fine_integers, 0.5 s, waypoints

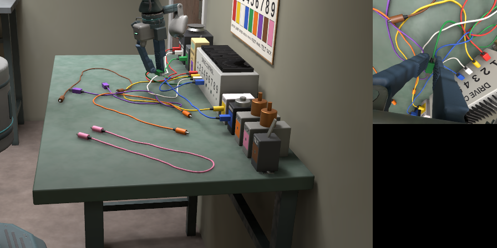R 575 -285 82, 13 -1 -99, 98 15 13, 14. Base. Camera -40 -1741 520, 41 84 -36, 90 -43 4
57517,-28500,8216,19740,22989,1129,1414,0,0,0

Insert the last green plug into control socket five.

61150,-31581,8631,9977,28909,1608,0,20,-2,-3
